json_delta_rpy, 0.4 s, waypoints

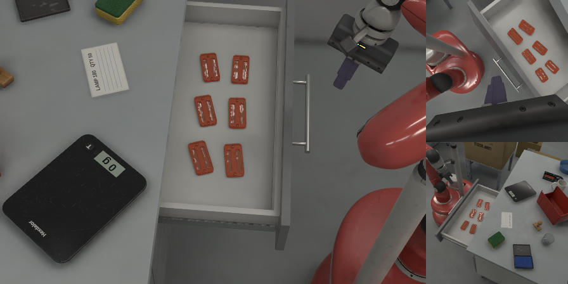R 184 274 214, -17 24 -95, 41 90 15, 0. Camera -602 462 1240, 52 3 -85, 8 -100 1

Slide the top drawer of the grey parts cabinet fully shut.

{"arm": {"position": {"x": 20.9, "y": -9.0, "z": -35.7}, "rotation": {"roll": 6.6, "pitch": 8.4, "yaw": -13.7}}}
